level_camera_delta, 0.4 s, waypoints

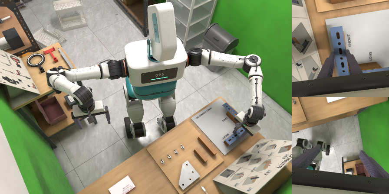R -245 1016 489, 0 100 0, -98 0 -21, 128. L 548 1229 527, 0 100 0, -58 0 82, 35. Base. Camera 1312, 1 84 54, 100 -1 0

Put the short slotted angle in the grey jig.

R500500500 L499502502500500500465 B500500500
